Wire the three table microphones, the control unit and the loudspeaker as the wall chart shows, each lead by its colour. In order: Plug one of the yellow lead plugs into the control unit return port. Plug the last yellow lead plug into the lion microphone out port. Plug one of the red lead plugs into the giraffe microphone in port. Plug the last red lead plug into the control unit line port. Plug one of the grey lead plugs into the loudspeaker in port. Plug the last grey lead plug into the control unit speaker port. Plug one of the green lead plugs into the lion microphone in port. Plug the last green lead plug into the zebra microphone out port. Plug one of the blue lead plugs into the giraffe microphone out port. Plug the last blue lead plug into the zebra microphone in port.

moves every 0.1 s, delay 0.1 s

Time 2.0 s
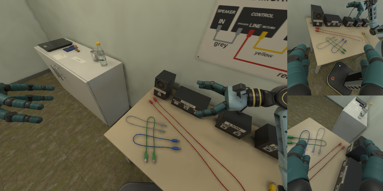C546 R559580326421548539520460589112t519434631i519566631m481566631r481434631e608603244 L429559303582549530548470418112t519566631i519434631m481434631r481566631e380551211 E501546

hold
hold
hold
hold
hold
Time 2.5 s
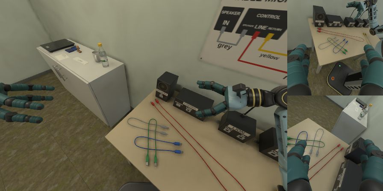C546 R559580326421547539520460589112t519434631i519566631m481566631r481434631e607604247 L429558303582549530548470418112t519566631i519434631m481434631r481566631e379551214 E501546

hold
hold
hold
E497501
E480504
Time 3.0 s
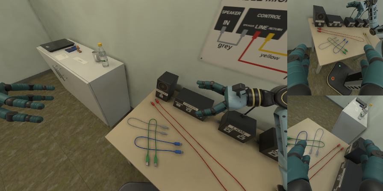C546 R559581327421547539520460589112t519434631i519566631m481566631r481434631e607603247 L429558303582549530548470418112t519566631i519434631m481434631r481566631e379551213 E501546

E450511
E415518
E385525
E370528
E373528
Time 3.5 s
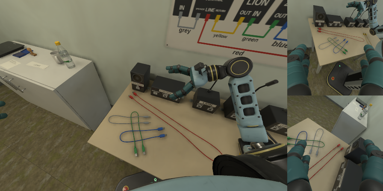C550 R524579342413547510489460591112t519434631i519566631m481566631r481434631e597602282 L409557276567549556573470439112t519566631i519434631m481434631r481566631e393550174 E482550

E393523
E427516
hold
hold
hold
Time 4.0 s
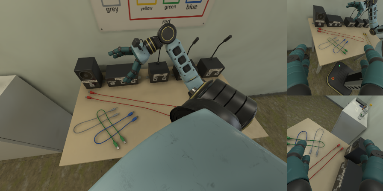C556 R475578342417547471450460577112t519434631i519566631m481566631r481434631e566601321 L401556232536549579593470477112t519566631i519434631m481434631r481566631e430548134 E456556

hold
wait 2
R511504499503499498500t500502500i500498500m500498500r500502500
R523510499505498495500t500512500i500488500m500488500r500512500
R538517499509496492500
R548522500511495490500t500511500i500489500m500489500r500511500
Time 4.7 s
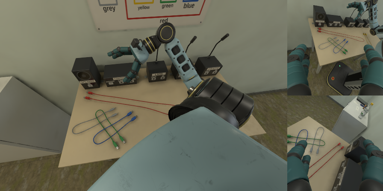C556 R477579342418550471448459575109t519438631i519563632m481563632r481437632e567601320 L401556231535549580593470478112t519566631i519434631m481434631r481566631e432548133 E455556

R555525500513494488500t500511499i500490499m500490499r500510499
R557526499513493487500t500511500i500489500m500489500r500511500e533492477
R558527499513492486500t500511500i500489500m500489500r500511500e539485476
R558527499513492486500t500512500i500488500m500488500r500512500e544476474
R559527499513492486500t500512500i500489500m500489500r500511500e544472472
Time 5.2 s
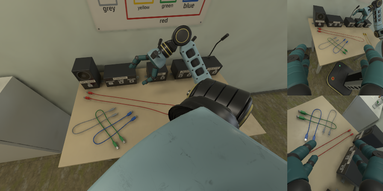C556 R499590342429566475436456563074t519456631i519546631m481546631r481454631e579599311 L401556231535549580593470478112t519566631i519434631m481434631r481566631e431548133 E455556

R559527499513491485500t500512500i500489500m500489500r500511500e543468470
R559527500512491485500t500512500i500488500m500488500r500512500e535472470
R558527500511490485500t500512500i500488500m500488500r500512500e524481470
R558527500511490485500t500505500i500488500m500488500r500512500e515490469
R558528500511490485500t500506500i500494500m500494500r500506500
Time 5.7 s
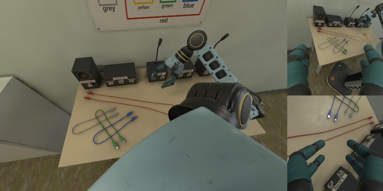C556 R523601343446582481421459546040t519474631i519530632m481530632r481470632e594589298 L401556231535549580593470478112t519566631i519434631m481434631r481566631e431548133 E455556

R559528500510490485500i500494500m500494500r500506500
R559528500509490485500t500505499i500495498m500495498r500505498
R559527501509490484500t500510497i500485495m500485495r500515495
R559527501509490484500t500501500i500498500m500498500r500502500
R559527501509490484500t500498501e503494473
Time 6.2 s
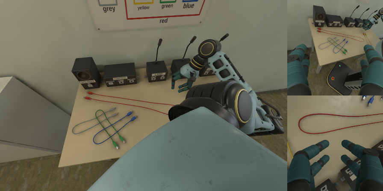C556 R548614343466593488409471529020t519482630i519519630m481519630r481481630e598587285 L401556231535549580593470478112t519566631i519434631m481434631r481566631e431548133 E455556

R558528500508490484500
R553527500507489484500
R545526500507489483500e500497481
R530522500506490485500i500501500m500501500r500499500e496504486
R517517500505492488500e495506490
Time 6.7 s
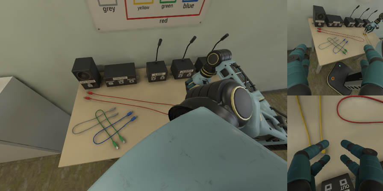C556 R572625344488599496401489512023t519480631i519519631m481519631r481481631e599584274 L401556231535549580593470478112t519566631i519434631m481434631r481566631e431548134 E455556

R506510500503495492500
hold
hold
hold
R502507500t500501500i500499500m500499500r500501500
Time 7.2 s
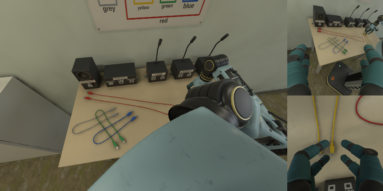C556 R576630344500600500400500504024t519480631i519520631m481520631r481480631e598586272 L401556231535549580593470478112t519566631i519434631m481434631r481566631e431548133 E455556

R503513500500501500500t500506498i500492498m500492498r500508498
R505518499t500503500i500497500m500497500r500503500
R505518499t500507498i500490497m500490497r500510497e493509495
R505519499t500499500i500500501m500500501r500500501e490515495
R504518500t500499501i500502501m500502501r500498501e490515495
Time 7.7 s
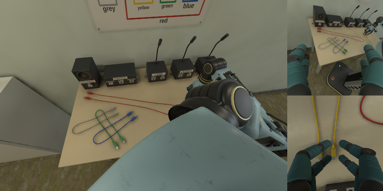C556 R578635344500600500400500505014t519485631i519515630m481515630r481485630e597587270 L401556231535549580593470478112t519566631i519434631m481434631r481566631e431548133 E455556

R503517500t500497501
R501514500
R501510500r500499500
R500507500
hold
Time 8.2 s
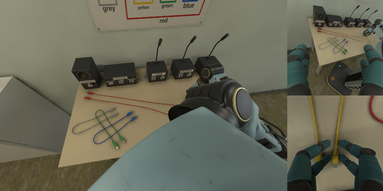C556 R579641344500600500400500505017t519483631i519517631m481517631r481483631e594591269 L401556231535549580593470478112t519566631i519434631m481434631r481566631e431548133 E455556

hold
hold
Rt500504500i500496500m500496500r500504500
Rt500507498i500489496m500489496r500511496
Rt500504500i500496500m500496500r500504500
Rt500507497i500487495m500487495r500512495
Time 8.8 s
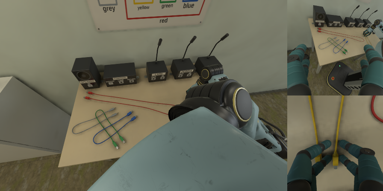C556 R579642344500600500400500505011t519486631i519514631m481514631r481486631e594591269 L401556231535549580593470478112t519566631i519434631m481434631r481566631e431548134 E455556

R499500500t500514494i500479489m500476488r500524488
R495499500t500515493i500476487m500473486r500527486
R489498501t500497502i500506502m500501501r500500501
R483498501t500496502i500507503r500499501
R480499502t500495503i500508503
